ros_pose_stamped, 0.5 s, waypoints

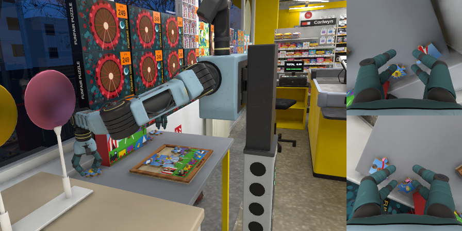R 515 -308 71, 6 6 -100, -65 76 1, 32, tips 19 -24 131, 19 24 131, -19 24 131, -19 -23 131. L 517 314 71, 6 -6 -100, 61 79 -1, 31, tips 18 24 131, 19 -24 131, -19 -24 131, -19 24 131. Base. Camera -210 1012 518, 42 -87 -25, -90 -42 -5
right_pose: {position: {x: 0.5147, y: -0.3083, z: 0.0706}, orientation: {x: -0.348, y: 0.937, z: 0.017, w: 0.037}}
right_gripper: {position: 0.0325}
right_thumb: {thumb_x: 0.0186, thumb_y: -0.0242, thumb_z: 0.1309}
right_index: {index_x: 0.0186, index_y: 0.0244, index_z: 0.1311}
right_middle: {middle_x: -0.0186, middle_y: 0.0241, middle_z: 0.1308}
right_ring: {ring_x: -0.0186, ring_y: -0.0235, ring_z: 0.1306}
left_pose: {position: {x: 0.5167, y: 0.3143, z: 0.0708}, orientation: {x: 0.323, y: 0.946, z: -0.018, w: 0.036}}
left_gripper: {position: 0.0315}
left_thumb: {thumb_x: 0.0185, thumb_y: 0.0238, thumb_z: 0.1309}
left_index: {index_x: 0.0186, index_y: -0.0239, index_z: 0.1309}
left_middle: {middle_x: -0.0186, middle_y: -0.0237, middle_z: 0.1311}
left_ring: {ring_x: -0.0186, ring_y: 0.0237, ring_z: 0.1312}
base: {forward: 0.0000, left: 0.0000, turn_left: 0.000}

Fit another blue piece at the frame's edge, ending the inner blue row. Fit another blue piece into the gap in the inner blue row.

right_pose: {position: {x: 0.5944, y: -0.3480, z: 0.0611}, orientation: {x: -0.134, y: 0.989, z: 0.011, w: 0.069}}
right_index: {index_x: 0.0186, index_y: 0.0244, index_z: 0.1312}
right_middle: {middle_x: -0.0186, middle_y: 0.0242, middle_z: 0.1307}
right_ring: {ring_x: -0.0186, ring_y: -0.0239, ring_z: 0.1305}
left_pose: {position: {x: 0.5954, y: 0.3531, z: 0.0609}, orientation: {x: 0.217, y: 0.974, z: -0.016, w: 0.068}}
left_gripper: {position: 0.0320}
left_thumb: {thumb_x: 0.0185, thumb_y: 0.0247, thumb_z: 0.1308}
left_index: {index_x: 0.0186, index_y: -0.0240, index_z: 0.1308}
left_middle: {middle_x: -0.0186, middle_y: -0.0239, middle_z: 0.1311}
left_ring: {ring_x: -0.0186, ring_y: 0.0233, ring_z: 0.1311}
base: {forward: 0.0001, left: 0.0000, turn_left: 0.000}
